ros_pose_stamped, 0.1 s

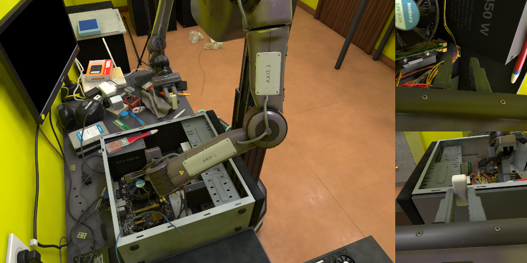R 223 -43 210, 1 98 -21, 100 -1 0, 18. L 358 130 106, -1 -74 -67, 0 -67 74, 24. Base. Camera 425 773 901, -24 -65 -72, -94 35 0
right_pose: {position: {x: 0.2233, y: -0.0430, z: 0.2095}, orientation: {x: -0.553, y: -0.545, z: -0.448, w: 0.444}}
right_gripper: {position: 0.0176}
left_pose: {position: {x: 0.3585, y: 0.1302, z: 0.1057}, orientation: {x: 0.914, y: -0.004, z: -0.004, w: 0.407}}
left_gripper: {position: 0.0244}
base: {forward: 0.0000, left: 0.0000, turn_left: 0.000}

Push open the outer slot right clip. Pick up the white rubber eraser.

right_pose: {position: {x: 0.2238, y: -0.0418, z: 0.2100}, orientation: {x: -0.553, y: -0.545, z: -0.447, w: 0.444}}
right_gripper: {position: 0.0088}
left_pose: {position: {x: 0.3590, y: 0.1301, z: 0.1052}, orientation: {x: 0.914, y: -0.004, z: -0.004, w: 0.407}}
